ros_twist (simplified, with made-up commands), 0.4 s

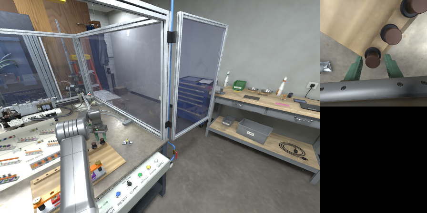R 731 -314 80, 0 0 -100, 76 65 0, 46. Base. Camera -105 -70 707, 61 -67 -42, -74 -67 0

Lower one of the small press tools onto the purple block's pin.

twist: {linear: {x: 0.000, y: 0.000, z: 0.000}, angular: {x: 0.00, y: 0.00, z: 0.00}}
gripper: {position: 0.019}
cmd_vel: {linear: {x: 0.000, y: 0.000}, angular: {z: 0.000}}
